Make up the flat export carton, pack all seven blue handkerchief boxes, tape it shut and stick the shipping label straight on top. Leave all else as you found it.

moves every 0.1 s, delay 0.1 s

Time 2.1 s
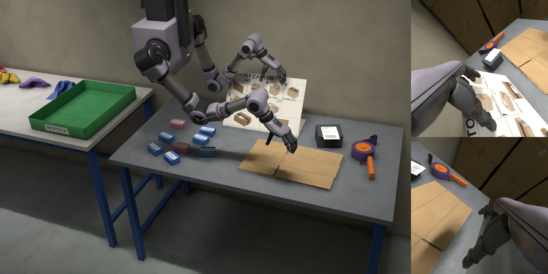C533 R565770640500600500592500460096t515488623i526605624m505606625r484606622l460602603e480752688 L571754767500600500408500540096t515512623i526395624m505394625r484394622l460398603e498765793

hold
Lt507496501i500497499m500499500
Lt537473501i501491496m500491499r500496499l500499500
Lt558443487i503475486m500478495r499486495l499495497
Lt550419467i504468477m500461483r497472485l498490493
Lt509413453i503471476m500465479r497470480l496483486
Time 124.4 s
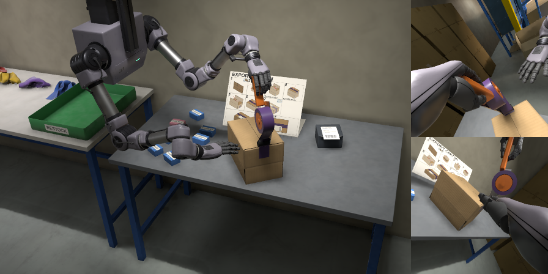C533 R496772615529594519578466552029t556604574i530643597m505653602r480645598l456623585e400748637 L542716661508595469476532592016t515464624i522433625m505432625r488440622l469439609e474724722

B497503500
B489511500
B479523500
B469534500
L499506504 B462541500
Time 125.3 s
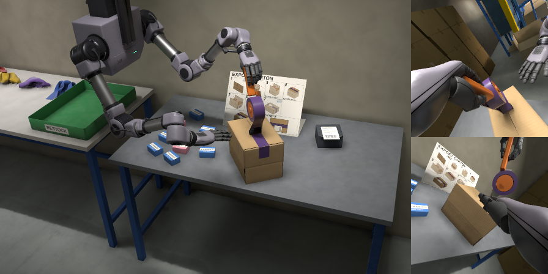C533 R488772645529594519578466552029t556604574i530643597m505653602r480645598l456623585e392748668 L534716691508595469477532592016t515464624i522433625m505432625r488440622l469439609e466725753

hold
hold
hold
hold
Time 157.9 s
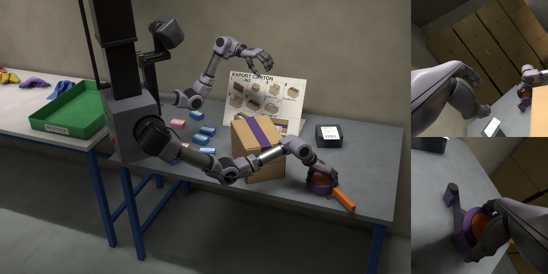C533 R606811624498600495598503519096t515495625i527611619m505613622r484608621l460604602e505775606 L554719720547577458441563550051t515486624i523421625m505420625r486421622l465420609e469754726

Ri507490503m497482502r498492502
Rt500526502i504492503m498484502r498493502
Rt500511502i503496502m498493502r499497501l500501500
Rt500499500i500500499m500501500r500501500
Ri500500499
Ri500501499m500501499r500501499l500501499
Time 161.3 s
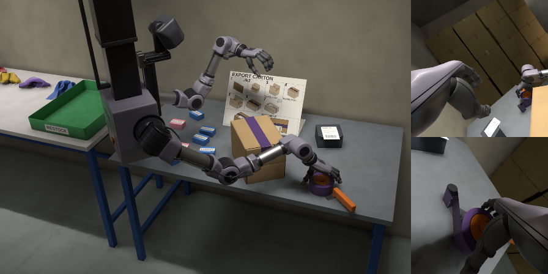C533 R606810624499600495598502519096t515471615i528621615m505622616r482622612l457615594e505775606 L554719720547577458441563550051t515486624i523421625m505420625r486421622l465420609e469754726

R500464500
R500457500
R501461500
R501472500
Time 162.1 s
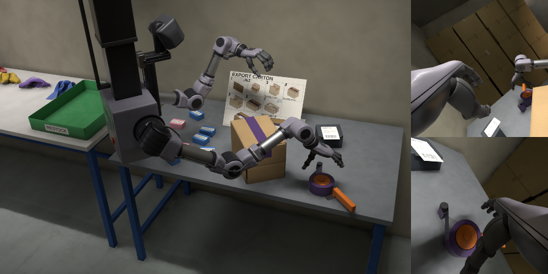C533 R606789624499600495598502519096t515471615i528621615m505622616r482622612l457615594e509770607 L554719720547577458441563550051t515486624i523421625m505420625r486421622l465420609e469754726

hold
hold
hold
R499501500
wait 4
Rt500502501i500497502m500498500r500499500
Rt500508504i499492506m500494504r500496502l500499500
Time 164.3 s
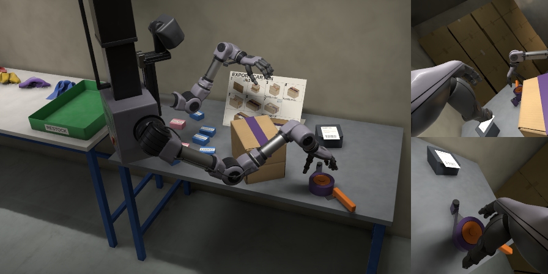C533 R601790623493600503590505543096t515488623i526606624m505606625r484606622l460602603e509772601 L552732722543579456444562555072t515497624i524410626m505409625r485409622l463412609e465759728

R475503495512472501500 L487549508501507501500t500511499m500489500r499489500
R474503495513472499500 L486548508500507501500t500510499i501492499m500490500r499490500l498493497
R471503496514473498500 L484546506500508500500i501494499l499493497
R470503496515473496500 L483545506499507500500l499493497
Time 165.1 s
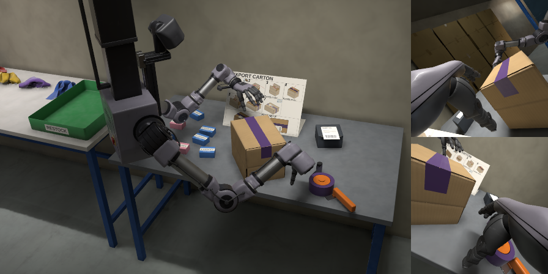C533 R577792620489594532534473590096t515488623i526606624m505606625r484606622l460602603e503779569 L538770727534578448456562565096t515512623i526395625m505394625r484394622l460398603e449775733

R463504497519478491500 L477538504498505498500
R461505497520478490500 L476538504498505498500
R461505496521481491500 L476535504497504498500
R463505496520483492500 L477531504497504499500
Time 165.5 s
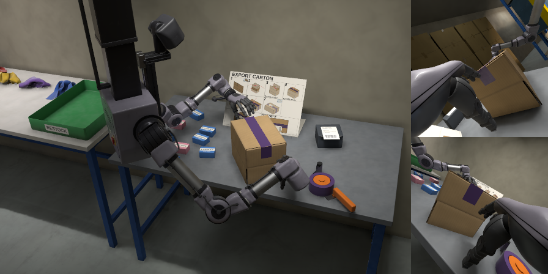C533 R562794620488584552501447585096t515488623i526606624m505606625r484606622l460602603e495780554 L529785728532575443463566566096t515512623i526395625m505394625r484394622l460398603e439781735

R472504497515487494500 L482523503498503499500
R481503498511491496500 L488516502499502499500
R491501499 L495508501
R497500499502498500500
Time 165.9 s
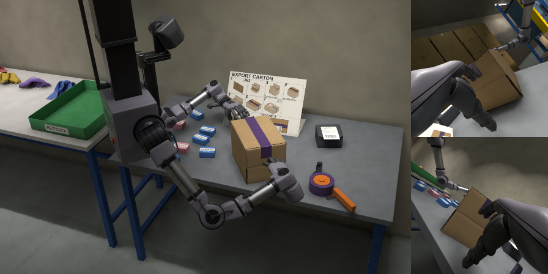C533 R551794619485574566483433572096t515488623i526606624m505606625r484606622l460602603e490781547 L522794729532573440466568565096t515512623i526395625m505394625r484394622l460398603e433784736

R500500500
hold
hold
hold
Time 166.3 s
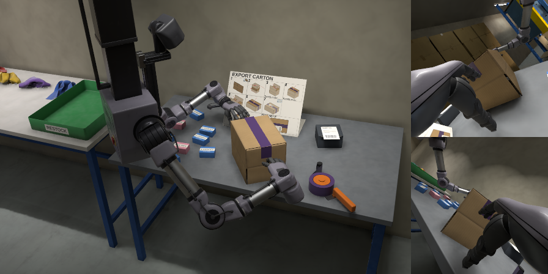C533 R551794619484573566483432571096t515488623i526606624m505606625r484606622l460602603e489781547 L522794729532573440466568565096t515512623i526395625m505394625r484394622l460398603e432784736

L499500500
hold
hold
hold
R500505504500501500500 L504506495500501500500
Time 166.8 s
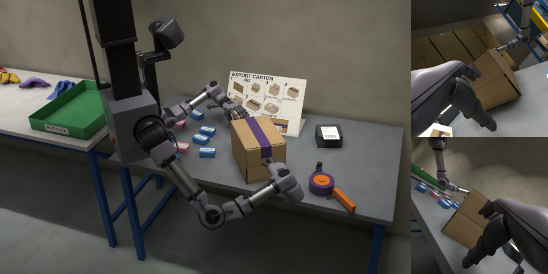C533 R551794619484573566483432571096t515488623i526606624m505606625r484606622l460602603e489781547 L522794729532573440466568565096t515512623i526395625m505394625r484394622l460398603e432784736

R500511510 L508511490
R500516515500501500500 L512516483499502500500
R500517519500501500500 L513517480
R500513519 L510513481500501500500
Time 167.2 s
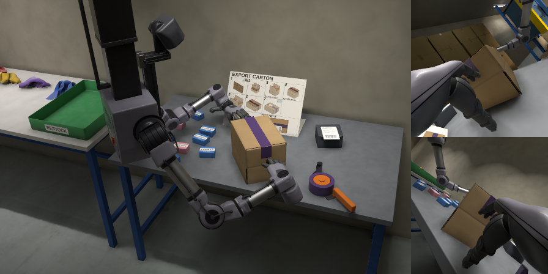C533 R551799623485573566484432572096t515488623i526606624m505606625r484606622l460602603e489783550 L525799724530573438468569565096t515512623i526395625m505394625r484394622l460398603e435785733

R500507516500500500500 L504507486
R501503512500497500500 L495503491501499500500
R502501511500495500500 L488501494500498500500
R502501513500492500500 L482501496i500498499
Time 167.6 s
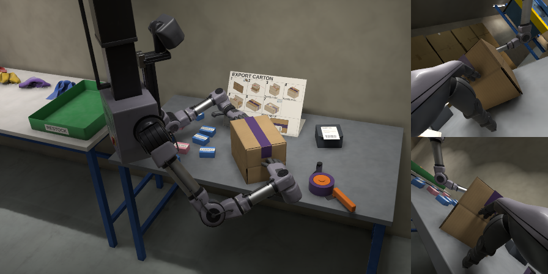C533 R551802629483573566482431571096t515488623i526604625m505604626r484606622l460602603e489786557 L526801719531573439467568565096t515512623i526397625m505394625r484394622l460398603e436787728

R502501514499491500500m500503499 L480502497501501501500i500496499
R502500513498492499500m500504499 L484501498501505501500i501495498
R502498511498494499500i500504499m500505499 L490499498501507500500i501494498
R501494507498496499500 L496495498501507500500i501493498
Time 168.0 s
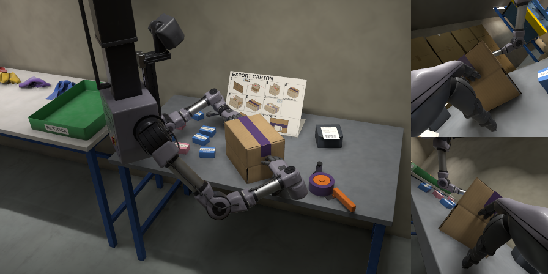C533 R552801633476572565475431568096t515488623i526603625m505604625r484606622l460602603e495785565 L519801720529572437469569565096t515512623i526398625m505395625r484394622l460398603e429790730

R500490504i501505498m500506499 L499491497502505500500m500498500
R499489502i501506498 L502489497i501491497m500497500
R499491502i501507497m500507499 L501491497m500496500
R498495503m500508499 L501494497i501491496r500499500
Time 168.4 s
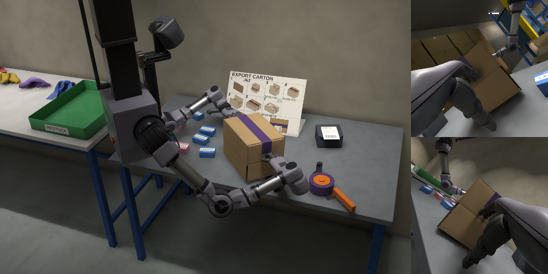C533 R553798633475573564473432568096t515488623i526603625m505604625r484606622l460602603e497784567 L518798720526573436473569568096t515512623i526397625m505396625r484394622l460398603e432788731

Ri501508497 Lm500495500
Rm500508499 Li501491496
Rm500509499 Lm500494499
R499499503499500501500i501508497 L501499496500501501500m500493499r500499499
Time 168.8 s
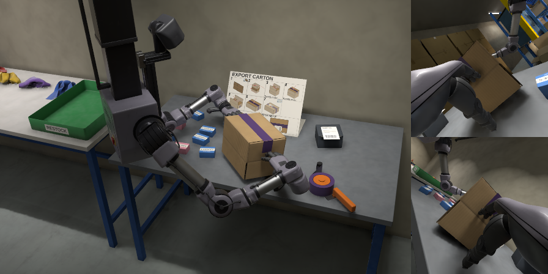C533 R553797633475573564473432568096t515488623i526604625m505605625r484606622l460602603e497784567 L518797720526573437473568568096t515512623i526397625m505397626r484394622l460398603e432788732

R498493503498500504500m500509499 L500493496499501505500i501490496
R497485503496500509500i501508497m500509498 L500484496497500510500m500492499
R495476502494499517500 L499475495494500517500i501490496
R494472502492499524500m500509498 L498472494491500524500m500492499
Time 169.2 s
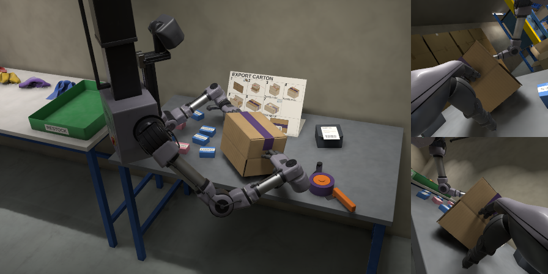C533 R552793633468572561480432570096t515488623i526605625m505605625r484606622l460602603e498783566 L517793720519572433467568565096t515512623i526395625m505395626r484394621l460398603e432787732

R493476502490500529500 L496476494489500528500i501491496
R492484503489501531500 L496483494488500530500
R492490503489501532500 L495490493487499531500
R492493503490501532500m500509499 L496493492486499532500m500492499
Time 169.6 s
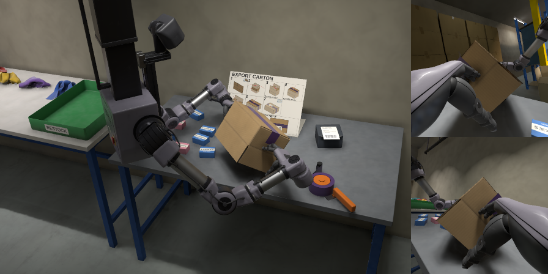C533 R549784632442561553508439579096t515488623i526606624m505606625r484606622l460602603e501781567 L514784718493562421441561553096t515512623i526394624m505395626r484393621l460398603e435784734

R492494503490501532500 L496493492486498531500
R492494503490502532500 L497493493486498530500
R492493503490502532500 L497493493486498531500m500491498
R493492504490503532500 L497493493486498531500i501493497
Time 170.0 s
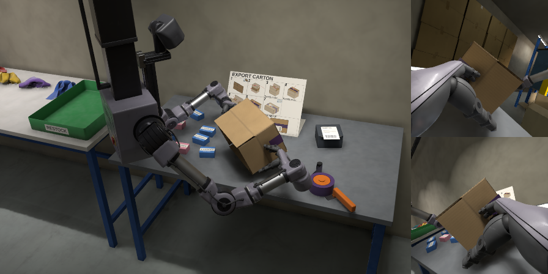C533 R546780631421536549534460585096t515488623i526607624m505606625r484606622l460602603e500781567 L512780717476536410417541538096t515512623i526393624m505395626r484393621l460398603e433785734

R494491504490503532500 L498491492487497531500i501494497
R495491505490504532500i500504498 L499490493488496531500i500495498m500491498
R495491505489504531500i500503499 L500490493488496531500i500497499
R496489505489503531500i500501499 L501490494488497531500
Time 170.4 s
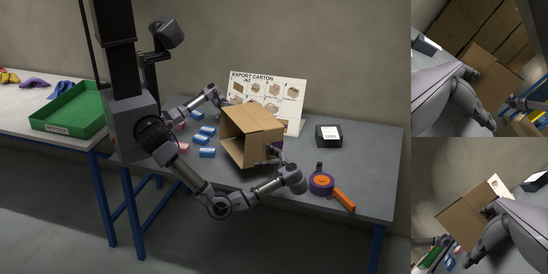C533 R545776631415507553552492585096t515488623i526609623m505605625r484606622l460602603e496783563 L511776716474507404404508527096t515512623i526391623m505394625r484393621l460398603e428788734

R497488505489503532500i500501499m500511498 L502489494488497531500i500499499
R499489506488503532500i500499500 L503488494489497531500m500492499
R500490507488503530500 L504489495489497531500i500501501
R501490507488503530500i500497502 L506490495489497531500i500502501m500492500
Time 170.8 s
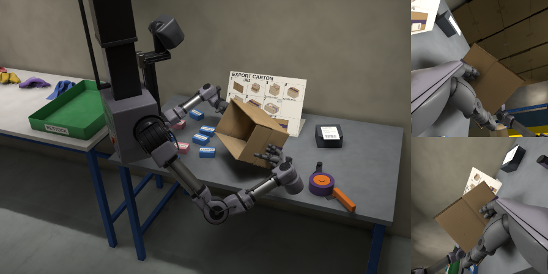C533 R546771633424479561552535578096t515488623i526609623m505606625r484606622l460602603e492784557 L513770715486479403409465520096t515512623i526390622m505394624r484393621l460398603e422790734

R502491508487503531500i500497502 L507491496489498532500i500503501
R504494508488502531500 L508494496489499531500i500503501m500491500
R505500508488501531500 L509499497489499531500i500502501
R506505509488500531500 L511505498489499531500
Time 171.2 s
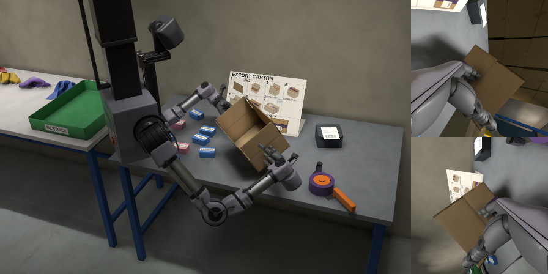C533 R549769635440464571535569564096t515488623i526605625m505609624r484606622l460602603e492784556 L517768716505464407431431523096t515512623i526393624m505393625r484393621l460398603e422790734

R507510509489500531500m500506500 L511510498488500532500i500501501
R507514510489500532500m500504501 L512514498488500531500
R507519510490499530500m500502501 L512519498488501529500
R506523509492499527500m500501501 L511524497489501526500
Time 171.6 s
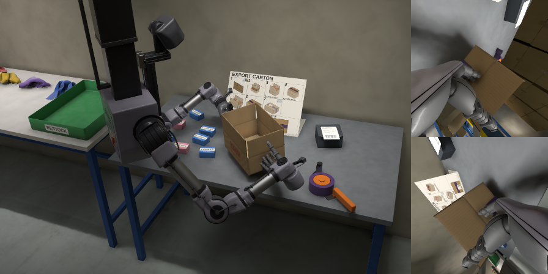C533 R553774637456458580506587549096t515488623i526604625m505611624r484606622l460602603e493784559 L521773717522458412461413532096t515512623i526395625m505392625r484394621l460398603e425790733

R505527508495499520500 L509528497491501519500m500494500
R503529505498500514500m500501501 L506528497493500511500m500495500
R502521500 L501521502495500505500m500497500
R503510493 L497510508
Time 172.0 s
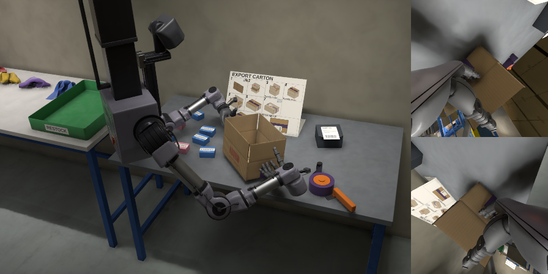C533 R556785638467457584485590540096t515488623i526604625m505608625r484606622l460602603e495785565 L524785719533457416483410540096t515512623i526396625m505390625r484393621l460398603e429789731

R505494485m500501500 L495494515m500499500
R508482479m500497500 L493483521m500505500
R508479480m500496500 L493478519
R505482486 L495481514m500505500
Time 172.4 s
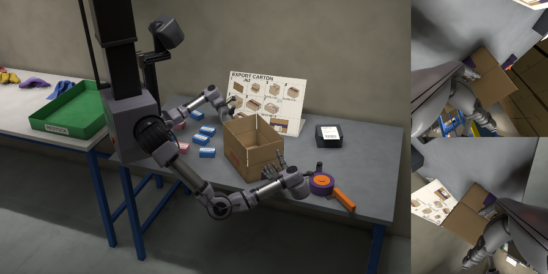C533 R559781631467455583484589542096t515488623i526604625m505608626r484606622l460602603e497782561 L521780726533455417484411542096t515512623i526396625m505391625r484393621l460398603e427787736

R502489493 L497489507
hold
L500499500
hold
hold
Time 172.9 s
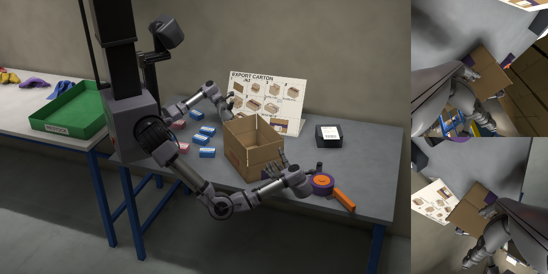C533 R559778629467455583484589542096t515488623i526604625m505607626r484606622l460602603e498781559 L520778728533455417483411542096t515512623i526396625m505393625r484393621l460398603e427785738

Rr500499500
Rr502479501l502492504
Rr505447486l507465506
Rr505440460l512441487
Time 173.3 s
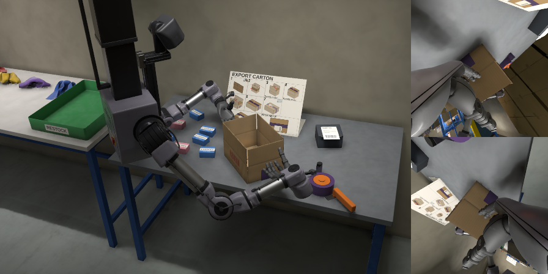C533 R559778629467455583484589542096t515488623i526604625m505607626r485592623l461597606e498781559 L520777728533455417483411542096t515512623i526396625m505393625r484393621l460398603e427785738

Rr503460447l510447460
Rr500487460l505473452
Rl500495470
Rl500500492
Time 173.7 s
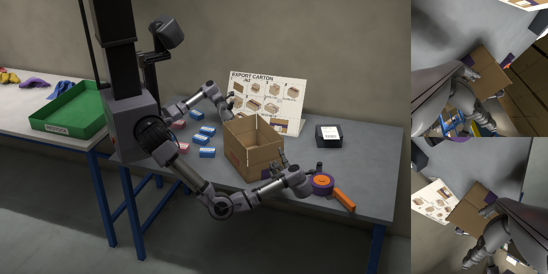C533 R559778629467455583484589542096t515488623i526604625m505607626r489540568l473537565e498781559 L520777728533455417483411542096t515512623i526396625m505393625r484393621l460398603e427785738

Rl500500498
R500498500 L500499500
R500495500e501495501 L500495500e500495500
R500491500e501490501 L500491500e500490500
R500487500e500486501 L500487500e500486500
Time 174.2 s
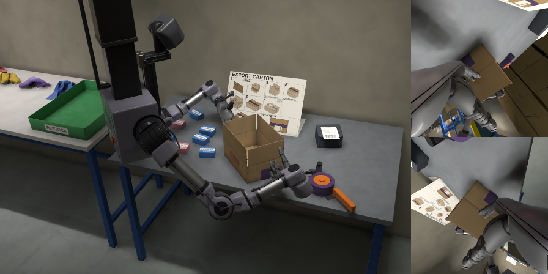C533 R559777629467455583484589542096t515488623i526604625m505607626r489540566l473537560e498780559 L520777727533455417483411542096t515512623i526396625m505393625r484393621l460398603e427785738

R500484500e500484501 L500485500e500484500
R500481500e501480501 L500481500e500481500
R500477500e501478500 L500477500e500478500
R500474500e501477500 L500474500e500477501
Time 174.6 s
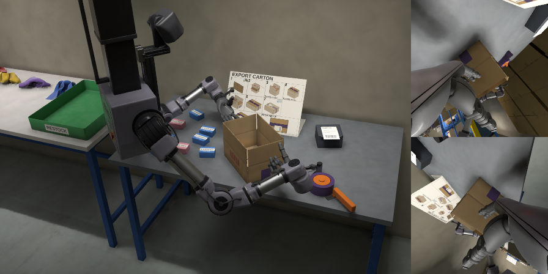C533 R559770629467455583484589542096t515488623i526604625m505607626r489540566l473537560e498773559 L520770727533455417483411542096t515512623i526396625m505393625r484393621l460398603e427778738

R500473500e501477499 L500473500e500477501
R500474500e501477500 L500474500e500477501
R500476500e501477500 L500475500e500477501
R500478500e500477500 L500477500e500478500
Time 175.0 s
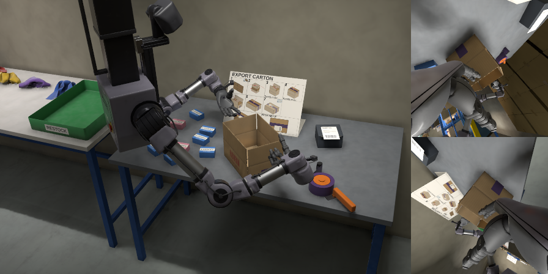C533 R559760629467455583484589542096t515488623i526604625m505607626r489540566l473537560e498764559 L520760727533455417483411542096t515512623i526396625m505393625r484393621l460398603e427769738

R500479500e500478500 L500479500e500478500
R500478500e500477500 L500479500e500478500
R500477500e501477500 L500478500e500478500
R500478500e500478501 L500479500e500478500
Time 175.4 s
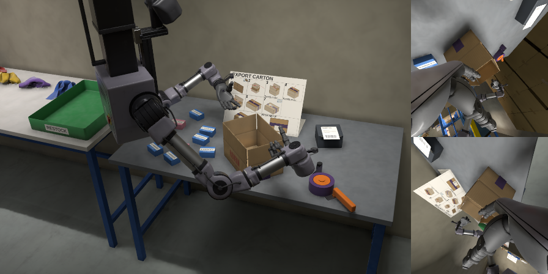C533 R559750629467455583484589542096t515488623i526604625m505607626r489540566l473537560e498755559 L520750727533455417483411542096t515512623i526396625m505393625r484393621l460398603e427760739

R500478500e500477500 L500478500e500478500
R500479500e500478501 L500479500e500478500
R500478500e500478500 L500477500e500478500
R500478500e500478500 L500478500e500478500
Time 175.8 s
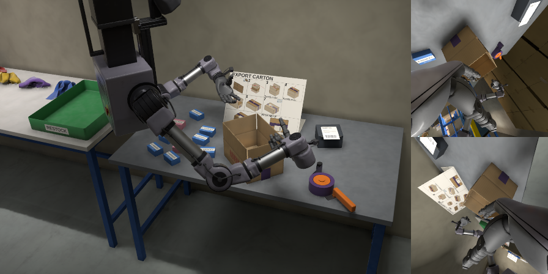C533 R560741629467455583484589542096t515488623i526604625m505607626r489540566l473537560e498745559 L520741727533455417483411542096t515512623i526396625m505393625r484393621l460398603e427750738

R500478500e500478500 L500478500e500478500
R500478500e500478500 L500478500e500479500
R500478500e500478500 L500477500e500478500
R500479500e500478500 L500479500e500478500
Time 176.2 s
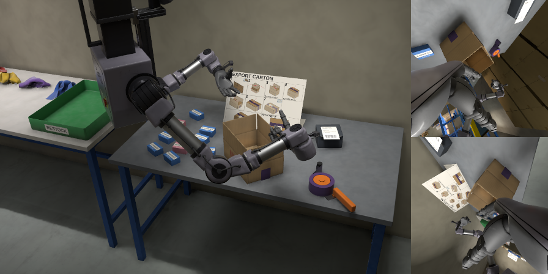C533 R559732629467455583484589542096t515488623i526604625m505607626r489540566l473537560e498736559 L520732727533455417483411542096t515512623i526396625m505393625r484393621l460398603e427741739

R500477500e500477500 L500478500e500477500
R500478500e500478500 L500478500e500478500
R500479500e500478500 L500478500e500478500
R500478500e500478500 L500478500e500478500
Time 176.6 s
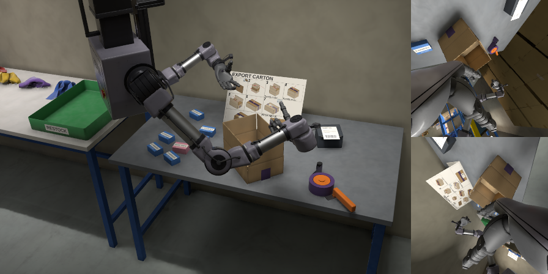C533 R560723629467455583484589542096t515488623i526604625m505607626r489540566l473537560e498727559 L520723727533455417483411542096t515512623i526396625m505393625r484393621l460398603e427732738

R500477500e501477500 L500477500e500478500
R500478500e501477500 L500478500e500478500
R500479500e500478501 L500479500e500478500
R499477500e500477500 L500477500e500477500
